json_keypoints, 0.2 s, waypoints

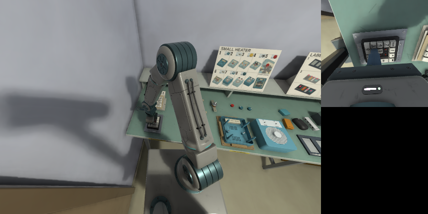R 393 220 50, 0 0 -100, 99 -14 0, 0. Base. Camera -2 152 766, 60 1 -80, 1 -100 0
{"arm": {"points": [393.0, 220.2, 170.0, 383.2, 221.2, 49.9, 403.0, 218.5, 50.0]}, "base": [0.0, 0.0, 0.000]}

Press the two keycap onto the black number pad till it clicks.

{"arm": {"points": [412.6, 227.2, 194.1, 395.5, 229.2, 74.1, 430.2, 224.6, 74.1]}, "base": [0.1, 0.0, 0.000]}
